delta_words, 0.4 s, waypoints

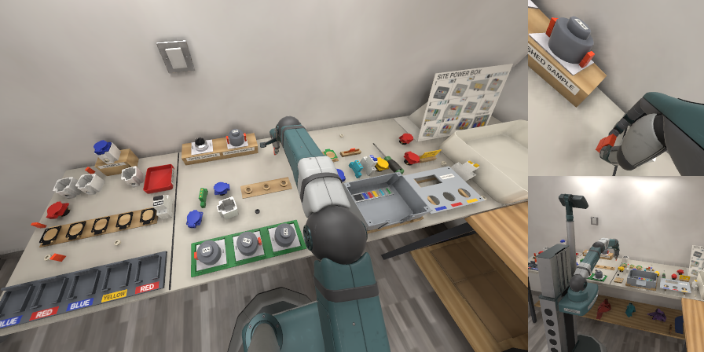R 51 576 552, 4 100 1, -17 0 98, 6, tips 15 31 125, 15 60 126, 6 44 71. Base. Head 76 55. Camera 633, 0 82 57, 100 0 0

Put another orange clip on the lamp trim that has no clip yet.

R right 2 up 69 near 46 tipaway 0 close 6t500503499i500497499m500500500 B500500500
